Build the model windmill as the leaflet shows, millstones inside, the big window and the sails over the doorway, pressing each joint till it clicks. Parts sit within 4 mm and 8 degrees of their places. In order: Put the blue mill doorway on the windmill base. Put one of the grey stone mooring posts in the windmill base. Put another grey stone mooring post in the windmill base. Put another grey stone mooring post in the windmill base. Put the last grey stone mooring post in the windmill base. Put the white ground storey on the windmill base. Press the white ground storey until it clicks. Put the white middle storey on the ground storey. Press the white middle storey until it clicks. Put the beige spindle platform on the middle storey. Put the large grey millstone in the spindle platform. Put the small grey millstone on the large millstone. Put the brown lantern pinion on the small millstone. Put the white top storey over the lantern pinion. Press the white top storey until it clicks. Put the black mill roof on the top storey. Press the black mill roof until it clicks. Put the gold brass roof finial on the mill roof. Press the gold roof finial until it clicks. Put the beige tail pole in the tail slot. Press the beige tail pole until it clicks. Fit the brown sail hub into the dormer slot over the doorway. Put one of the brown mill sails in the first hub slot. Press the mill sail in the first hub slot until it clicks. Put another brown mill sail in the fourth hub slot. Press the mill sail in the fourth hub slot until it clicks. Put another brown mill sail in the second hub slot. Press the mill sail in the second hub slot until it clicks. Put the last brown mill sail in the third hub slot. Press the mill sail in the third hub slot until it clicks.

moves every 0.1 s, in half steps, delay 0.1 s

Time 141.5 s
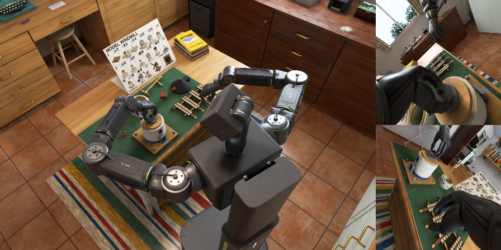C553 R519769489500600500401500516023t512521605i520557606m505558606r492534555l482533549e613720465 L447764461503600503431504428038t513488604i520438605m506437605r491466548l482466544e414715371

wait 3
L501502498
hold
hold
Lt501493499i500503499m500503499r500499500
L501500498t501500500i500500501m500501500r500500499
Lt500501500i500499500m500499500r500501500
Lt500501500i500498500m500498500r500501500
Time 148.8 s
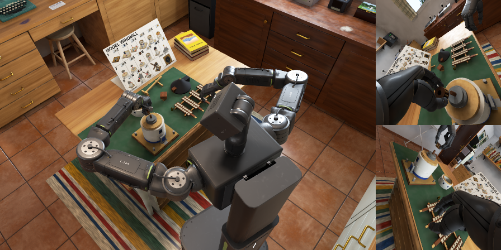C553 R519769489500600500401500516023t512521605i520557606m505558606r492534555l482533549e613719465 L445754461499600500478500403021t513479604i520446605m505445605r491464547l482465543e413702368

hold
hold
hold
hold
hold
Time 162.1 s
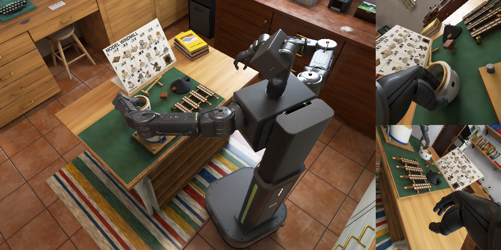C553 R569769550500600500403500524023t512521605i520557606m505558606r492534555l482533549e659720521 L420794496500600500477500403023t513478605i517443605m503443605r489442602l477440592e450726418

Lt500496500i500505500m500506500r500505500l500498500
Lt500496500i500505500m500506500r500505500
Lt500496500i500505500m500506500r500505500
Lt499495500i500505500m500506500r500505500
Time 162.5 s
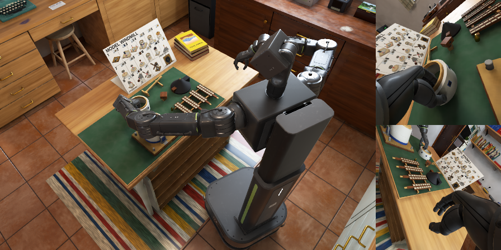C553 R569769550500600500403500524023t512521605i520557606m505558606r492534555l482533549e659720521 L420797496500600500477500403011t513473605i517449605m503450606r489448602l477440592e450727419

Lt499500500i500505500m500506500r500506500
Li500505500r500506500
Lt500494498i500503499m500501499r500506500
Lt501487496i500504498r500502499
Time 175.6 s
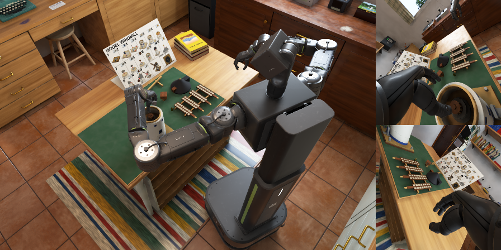C553 R569768550500600500403500524023t512521605i520557606m505558606r492534555l482533549e659720521 L450749467499600500475500403057t512494604i520426605m505423605r492466556l482467551e457712373

L539520621506466502500m500505500
L540518624506466502500t500495500m500501500
Re513498493 L540516626506466502500t501486499i499506500m500505500r500500498l501500498e470486614
L540514626504468501500t500497500i500502500m500502500r500500499l500500499
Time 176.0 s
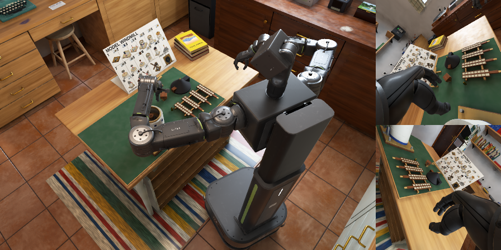C553 R569769550500600500403500524023t512521605i520557606m505558606r492534555l482533549e659720521 L458752487497600502495501400046t513489604i520431605m505429605r492466555l482467551e451711387

L540514626504468501500t500504500i500499500r500500501
L540518626504468501500r500500501l500500501
L541522625504468501500
L541526625504468501500
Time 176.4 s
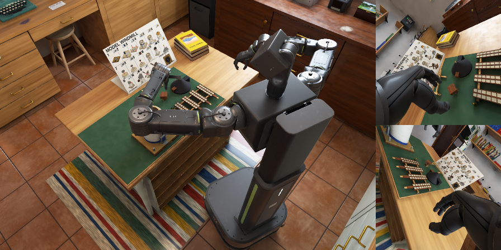C553 R569769550500600500403500524023t512521605i520557606m505558606r492534555l482533549e659719521 L465755509497600502514503401045t513489604i520432606m505431605r492466555l482467550e448709409

L542528623503468500500
L544534622503468500500e539504641
L545538620503468500500
L546546616503468500500
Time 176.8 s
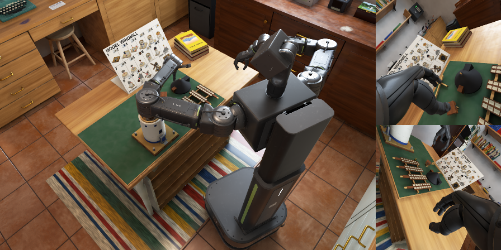C553 R569768551500600500403500524023t512521605i520557606m505558606r492534555l482533549e659719521 L473759530497600502532503405046t513490604i520431605m505431605r492466555l482467550e452710433

L545554613503466500500
L546562609503464500500
L546572603501464498500
L543580591500462497500e603540608
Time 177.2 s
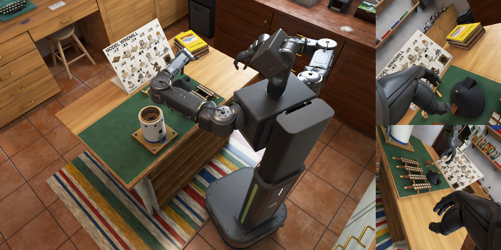C553 R569769550500600500403500524023t512521605i520557606m505558606r492534555l482533549e659719521 L481768549497600502550503414046t513490604i520431605m505431605r492466555l482467550e463714455

L539586577500460497500e609542595
L528578555500462497500
L515564532500470497500
L504544514500480500500
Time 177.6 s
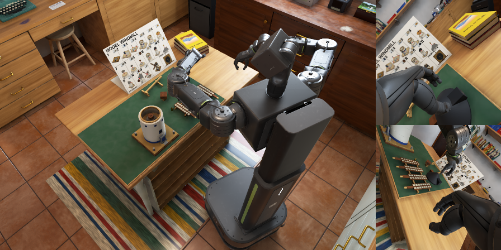C553 R569769551500600500403500524023t512521605i520557606m505558606r492534555l482533549e659719521 L488782561500600500568501427046t513490604i520431605m505431605r492466555l482467550e480722470

L499524504500488500500
L498512503
hold
hold
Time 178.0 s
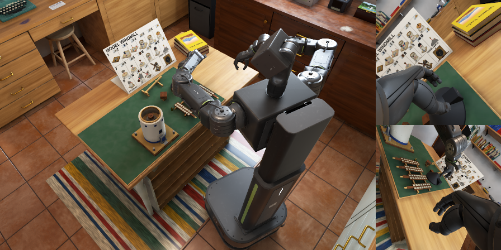C553 R569768550500600500403500524023t512521605i520557606m505558606r492534555l482533549e659719521 L489785562500600500573500432046t513490604i520431605m505431605r492466555l482467550e485725473

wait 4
L499502502
hold
hold
hold
L497518500
L497534500
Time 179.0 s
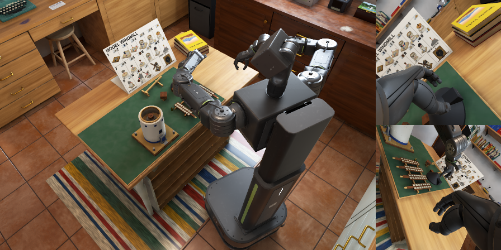C553 R569769550500600500403500524023t512521605i520557606m505558606r492534555l482533549e659719521 L489785562500600500573501432046t513490604i520431605m505431605r492466555l482467550e486725474

L496546502500502500500
L496550502t500496500i500503500m500503500
L496548502t500494500i500505500m500505500
L497544500i500505500
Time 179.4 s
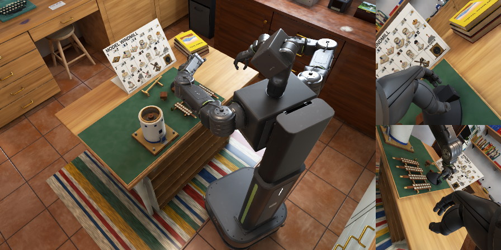C553 R569769551500600500403500524023t512521605i520557606m505558606r492534555l482533549e659719521 L489792562500600500572501431043t513488604i520433606m505432605r492466555l482467550e487729474

L496530502t500496500i500505500m500505500
Lt500496500i500505500m500505500
Li500506500m500505500
Lt500496500i500506500m500505500
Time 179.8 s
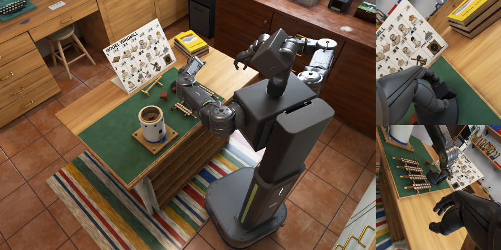C553 R569769550500600500403500524023t512521605i520557606m505558606r492534555l482533549e659719521 L488797562499600500572501431031t513483604i520439606m505439605r492466555l482467550e489732474

Lt500496500i500501500m500505500
Lt500501500i500499500m500505500
Lm500506500
Lt501492498i499506498m500504498
Lt502476493i499513496m500509496r500500498l500500498
Lt504464486i498518494m499515493l501500498
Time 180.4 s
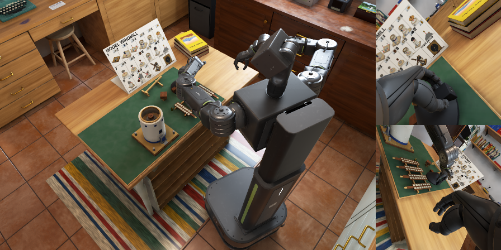C553 R569769550500600500403500524023t512521605i520557606m505558606r492534555l482533549e659719521 L488796562499600501572501431028t512483604i520442605m505443606r492466555l482467550e489732474

Lt503471490i499514496m499512495r500500497
Lt503474492i498513497m499511496l501500498
L497488500t503474491r500500498
L497462500r500500498l500500498
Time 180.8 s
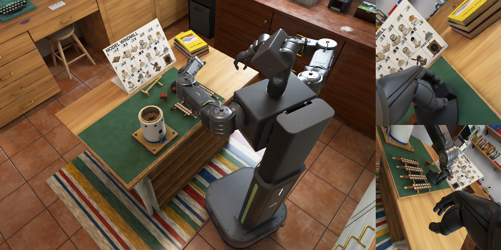C553 R569769550500600500403500524023t512521605i520557606m505558606r492534555l482533549e659719521 L488796562499600501572501431025t512480604i520443605m505443605r492466552l483467547e489732474

L496440499497506498500e477456500
L494430495488520496500t503475491i499514496m500512495r500500498l500500498
L490426484483532492500t503472489i499516495m500514494r500500498
L484420469482540491500t504468487i498518494m500515493r500500498l500499498
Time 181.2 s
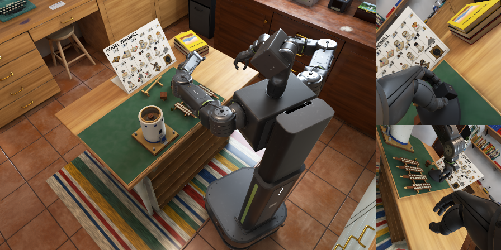C553 R569769550500600500403500524023t512521605i520557606m505558606r492534555l482533549e659719521 L488786561501600497568498427025t513480604i520443606m505442605r492467550l482467545e485726473

L477414451483544489500t504465485i497519493m499517492r500499498
L471408434485546490500
L468406418487546490500l500499499
L464408407490546490500r499499499e419448415
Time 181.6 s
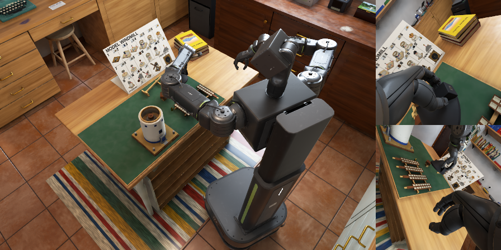C553 R569769551500600500403500524023t512521605i520557606m505558606r492534555l482533549e659719521 L485771552504599488547487413024t513479604i519443605m505443605r492466548l482466544e474718466

L461414398493544489500
L462420390495542491500
L461428385496540492500
L460434381498540493500
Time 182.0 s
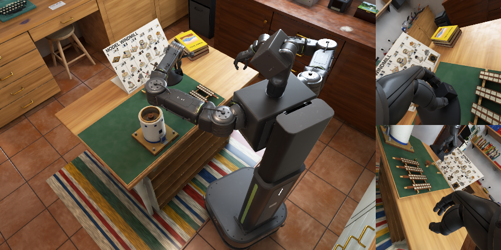C553 R569769550500600500403500524023t512521605i520557606m505558606r492534555l482533549e659719521 L479756534505599484523483404024t512480604i519443605m504443605r491465547l482465543e459711449

L459442378499540494500
L459448375502540494500
L459454372504540495500
L458462369505540497500
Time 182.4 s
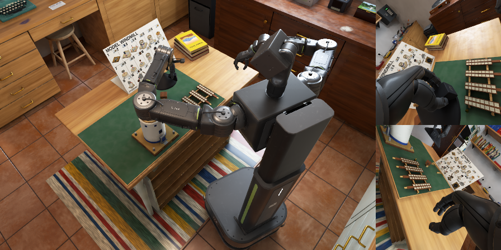C553 R569769550500600500403500524023t512521605i520557606m505558606r492534555l482533549e659719521 L472746513504599484499484401024t512480604i519443605m504443605r491465547l482465543e450709428

L458470367505540497500
L459478365507542498500
L460486364508542499500
L462494362510544500500
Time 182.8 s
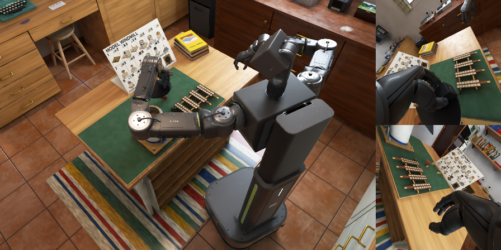C553 R569769550500600500403500524023t512521605i520557606m505558606r492534555l482533549e659720521 L465740490501599489476489404024t512480604i519443605m504443605r491465547l482465543e448710404

L464504366510546503500
L465514370512546504500
L470524381513546506500
L472532394515544507500e549504401
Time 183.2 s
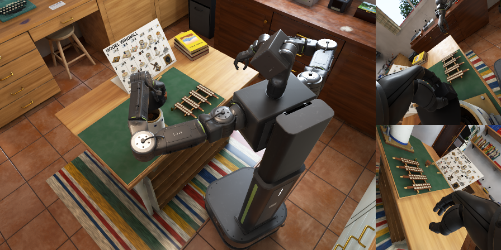C553 R569768550500600500403500524023t512521605i520557606m505558606r492534555l482533549e659720521 L459741468497600497451496413024t512480604i519443605m504443605r491465547l482465543e453710381

L479534414513540506500e542504421
L484532436511532506500e533506442
L488524460508522503500
L492516481503512502500
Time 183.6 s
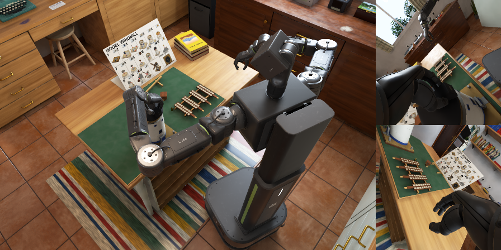C553 R569768550500600500403500524023t512521605i520557606m505558606r492534555l482533549e659720521 L456746454493600506433500425024t512480604i519443605m504443605r491465547l482465543e460711367

hold
hold
hold
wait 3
L497504500504500501500
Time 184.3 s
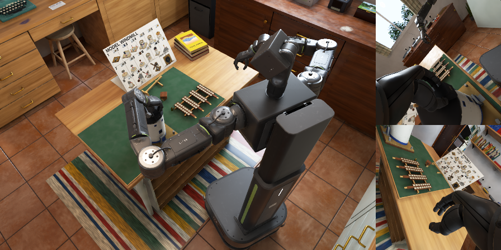C553 R569769550500600500403500524023t512521605i520557606m505558606r492534555l482533549e659719521 L456747452493599507431500428024t512480604i519443605m504443605r491465547l482465543e461711365

L498506499506500502500
L498510499506500502500t503465484m500515493r500499499
L498512499
L497516500
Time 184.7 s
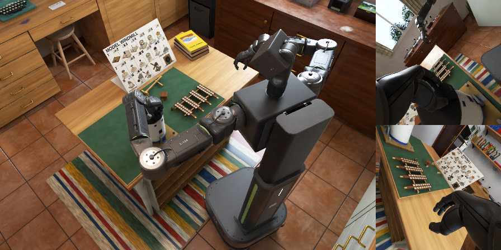C553 R569768550500600500403500524023t512521605i520557606m505558606r492534555l482533549e659719521 L456748452492599510431501428024t512479604i519443605m504443605r491465547l482465543e462711364

L497518500
hold
hold
hold
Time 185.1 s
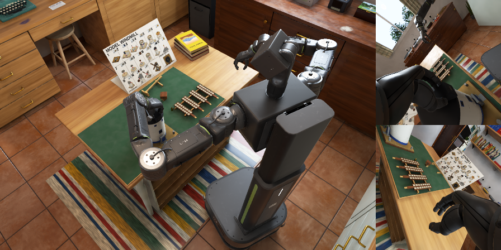C553 R569768550500600500403500524023t512521605i520557606m505558606r492534555l482533549e659719521 L456750452492599510431501428024t512479604i519443605m505443605r491464547l482465543e463711364

hold
L496504502
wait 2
Lt502481494i499510497m500508497
Lt500499500i500501500m500501500
Lt500501500i500499500m500499500
L496502502t500501500i500498500m500498500
Lt500501500i500498500m500498500
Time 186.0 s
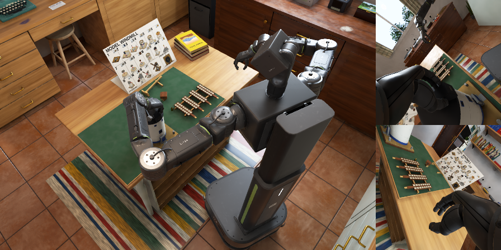C553 R569769550500600500403500524023t512521605i520557606m505558606r492534555l482533549e659719521 L456750452492599510431501428027t512482605i519442605m505442605r491464547l482465543e463711364

L496500502t500502500i500497500m500497500
L497486500t500508500i500492500m500492500r500500502l500500502
L496468502t500503500i500497500m500497500r500501503
L493452505500500497500t501501500r500501506l500501502
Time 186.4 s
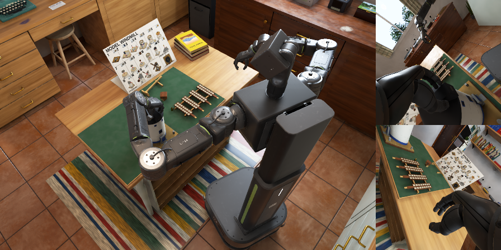C553 R569769550500600500403500524023t512521605i520557606m505558606r492534555l482533549e659719521 L456748452491599510431501428038t512486605i519436606m505436605r491464548l482465544e462711364

L486446512498502496500r500500504l501502503
L466456529491500493500i501500500r500500503l500501503
L449474544486500489500t500499500m501500500r500500502l500500502
L448498546484500488500l500500501
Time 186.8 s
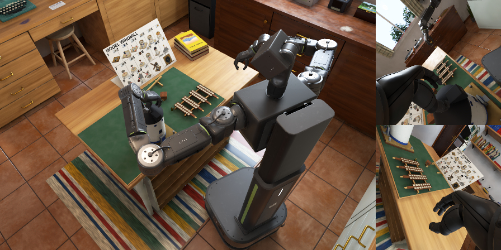C553 R569768550500600500403500524023t512521605i520557606m505558606r492534555l482533549e659719521 L453739454494600507431501428037t513486605i520436605m505436605r491465553l482467547e460711367

L457518538487500490500r500500501l500500501
L473530522r500500501l500500501
L487536510l501500501
L495534503l501500501
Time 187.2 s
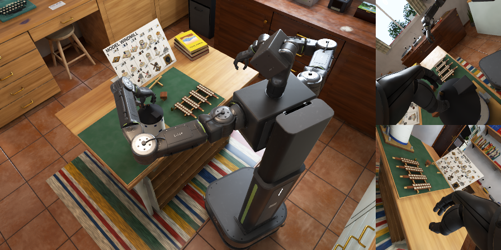C553 R569769551500600500403500524023t512521605i520557606m505558606r492534555l482533549e659719521 L447741460500600500431500428037t512485605i520436606m506436605r491465554l481467548e454710378

L496532502r500501501
L496530502l500500501
L496528502
L494530501
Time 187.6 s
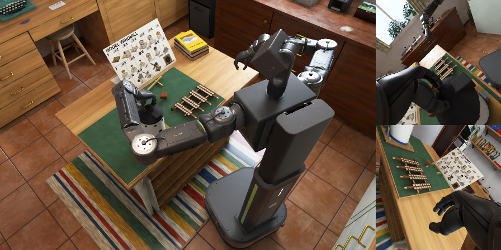C553 R569768550500600500403500524023t512521605i520557606m505558606r492534555l482533549e659719521 L447746460500600501431500428039t512487605i520436606m506435605r492466555l482467550e454711378

L493534499t500497500i500501500m500501500
L493532499t501489499i499505499m500505499r500500499l500500499
Lr500500498
L492528501
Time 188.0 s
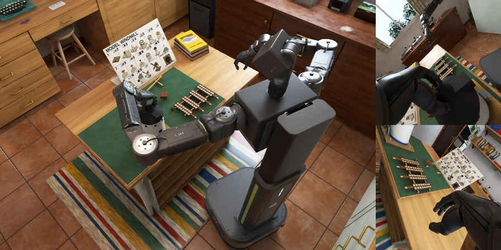C553 R569768550500600500403500524023t512521605i520557606m505558606r492534555l482533549e658719521 L448747460499600501431501428044t512490604i520435605m505432604r492466555l482467549e454711378

Lm500506500l501500499
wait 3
R496476502 L492502501t500494500i500503500m500503500
R499452502 L493480499t499500500i500501500m500501500
R502442501 L493468499t500501500i500499500m500499500
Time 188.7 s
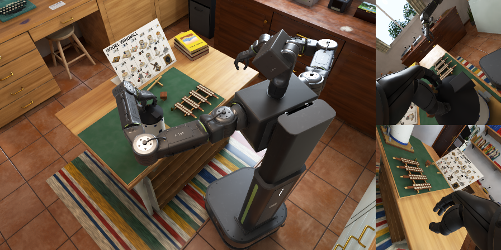C553 R569768550500600500403500524023t512521605i520557606m505558606r492534555l482533549e658719522 L448747460499600501431500428044t512490604i520435605m505432605r492466554l482467548e454711378

R506448499 L497464500t500503500i500498500m500497500
R506456499 L502466501502500501500i500494500m500497500r500500501l500500501
R506462499 L500470503m500498500
R502462501 L496474502r500500501l500500501e502492497
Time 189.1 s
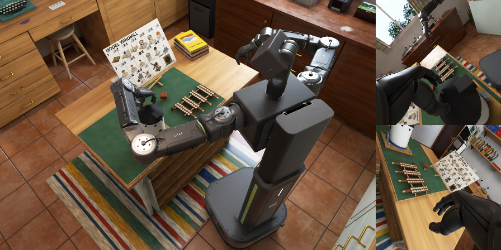C553 R570758550500600500403500524023t512521605i520557606m505558606r492534555l482533549e660716521 L447741460499600501431500428047t512491604i521433605m505431605r492466554l482467548e454710378

R502462501500500500500 L495478506503500500500r500500501l500500501e501494498
R504458501 L499486533511492506500m500499501e502496501
R507454501500500503500 L509494563520484513500e499502504
R506464502 L526498590526478513500
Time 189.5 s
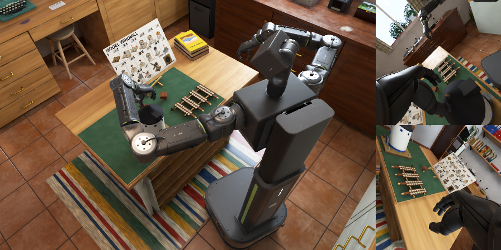C553 R571751550500600500403500524023t512521605i520557606m505558606r492534555l482533549e661714520 L447736462498600503432501427050t512492604i520430605m505430605r492466555l482467550e454710379

L546496603528476510500e492504519
R499496502 L569480593518474499500
L583462572506474492500
L584450539493474487500
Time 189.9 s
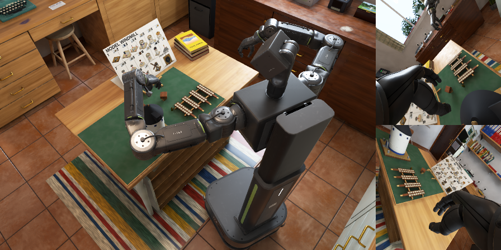C553 R572746550498600501403498524023t512521605i520557606m505558606r492534555l482533549e662713520 L454735478491598515442507419050t512492604i520430605m505429606r492466555l482467550e452710383

L574448510481474485500
R497502500 L550460492479476488500
L530472485482482491500
L513486490487490494500
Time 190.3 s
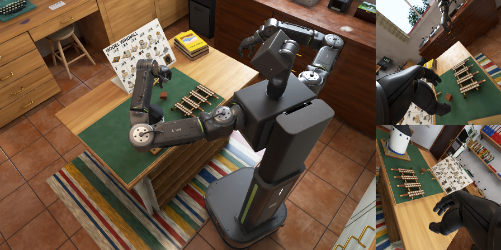C553 R572746550498600501403498524023t512521605i520557606m505558606r492534555l482533549e662713520 L468726481496600506456504410050t512492604i520430605m505429606r492466555l482467550e450709390

hold
hold
hold
L497504500500500500500
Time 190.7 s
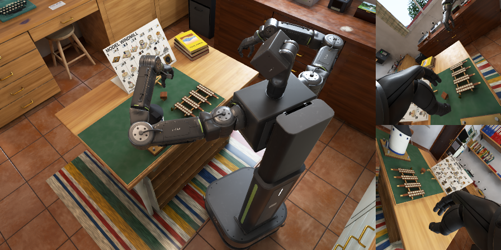C553 R572746550498600501403498524023t512521605i520557606m505558606r492534555l482533549e662713520 L470724480498600501460500408050t512492604i520430605m505429606r492466555l482467550e450708391

hold
hold
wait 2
R495504503
R493506505
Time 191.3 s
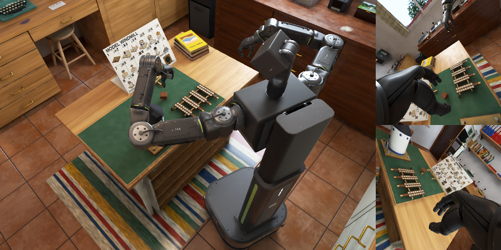C553 R572746550498600501403498524023t512521605i520557606m505558606r492534555l482533549e662713520 L470724479498600501460500408050t512492604i520430605m505429606r492466555l482467550e450708391

hold
hold
hold
hold
B500500504
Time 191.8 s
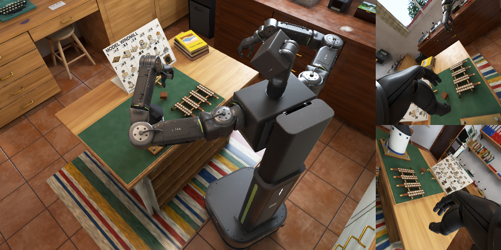C553 R572746551498600501403498524023t512521605i520557606m505558606r492534555l482533549e661713520 L470724479498600501460500408050t512492605i520430605m505429606r492466555l482467550e450708391

B500499511
B500497521
B500496530
B499495539
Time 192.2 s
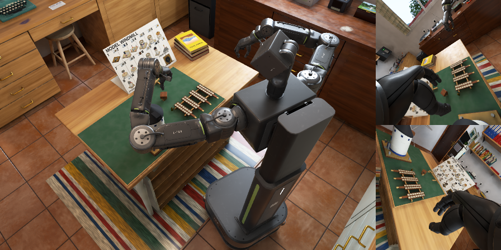C553 R566746550498600500402498519023t512521605i520557606m505558606r492534555l482533549e658713523 L468724475498600500464500407050t512492604i520430605m505429606r492466555l482467550e452708387

B499494547
R496502499 B500493555
B500492562
B500492568
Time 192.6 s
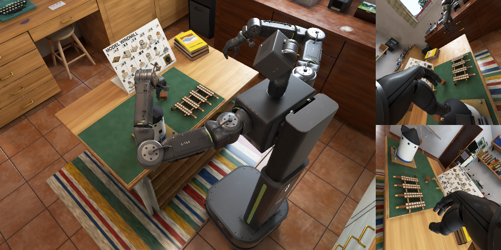C553 R549746548498600500400498504023t512521605i520557606m505558606r492534555l482533549e645713534 L463724458498600500479500402050t512492604i520430605m505429606r492466555l482467550e459708370

B500491572
B500491576
B501490579
B502490582
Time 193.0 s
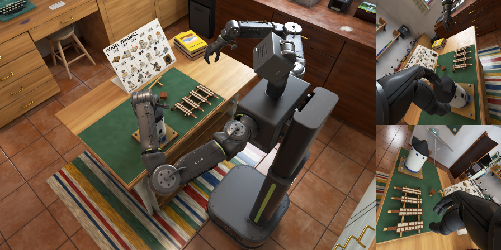C553 R523746538499600500402499482023t512521605i520557606m505558606r492534555l482533549e623713547 L459725432498600500501500400050t512492604i520430605m505429606r492466555l482467550e476708347

B501490581
B500490579
B499490577
L497502500 B498491574
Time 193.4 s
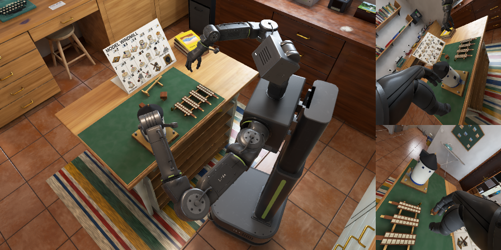C553 R499747525498600499409498459023t512521605i520557606m505558606r492534555l482533549e594713556 L463724406498600499525500403050t512492604i520430605m505429606r492466555l482467550e497708328

B498492570
B499493565
B499493558
B499493551
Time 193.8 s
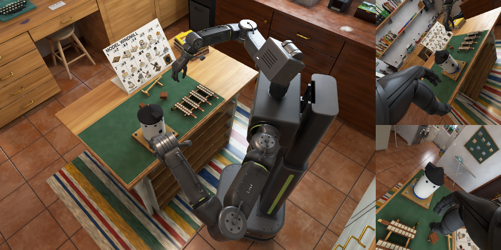C553 R482746506498600499420498440023t512521605i520557606m505558606r492534555l482533549e568713557 L472724382498600499545500411050t512492604i520430605m505429606r492466555l482467550e522708314

B500494544
B500496535
B500497526
B500498516
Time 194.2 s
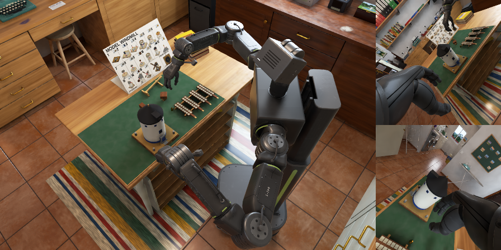C553 R474746495499600499428498431023t512521605i520557606m505558606r492534555l482533549e551713555 L479724371498600499555500417050t512492604i520430605m505429606r492466555l482467550e539708308

B500499507
hold
hold
hold
